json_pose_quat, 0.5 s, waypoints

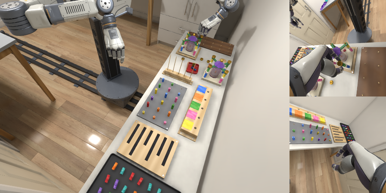R 485 -193 1010, 0 0 -100, 97 -26 0, 17, tips 15 24 125, 15 69 126, 6 43 74, -10 40 66, -22 39 60. L 514 425 920, 0 1 -100, 44 90 1, 14, tips 15 -27 124, 15 -68 126, 7 -44 68, -10 -42 59, -22 -40 53. Base. Camera 1014 -471 1517, -44 38 -81, 61 79 4
{"right": {"position": [0.485, -0.193, 1.010], "rotation": [0.001, -0.793, -0.609, -0.002], "gripper": 0.017, "thumb": [0.015, 0.024, 0.125], "index": [0.015, 0.069, 0.126], "middle": [0.006, 0.043, 0.074], "ring": [-0.010, 0.040, 0.066], "little": [-0.022, 0.039, 0.060]}, "left": {"position": [0.514, 0.425, 0.920], "rotation": [0.003, -0.223, -0.975, -0.004], "gripper": 0.014, "thumb": [0.015, -0.027, 0.124], "index": [0.015, -0.068, 0.126], "middle": [0.007, -0.044, 0.068], "ring": [-0.010, -0.042, 0.059], "little": [-0.022, -0.040, 0.053]}, "base": [0.000, 0.000, 0.000]}

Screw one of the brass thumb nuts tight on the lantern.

{"right": {"gripper": 0.018, "ring": [-0.010, 0.040, 0.065], "little": [-0.021, 0.040, 0.058]}, "left": {"position": [0.513, 0.425, 0.923], "rotation": [-0.001, 0.310, -0.951, 0.000], "gripper": 0.015, "thumb": [0.015, -0.026, 0.124], "index": [0.015, -0.067, 0.126], "middle": [0.006, -0.044, 0.073], "ring": [-0.010, -0.040, 0.066], "little": [-0.021, -0.039, 0.059]}}
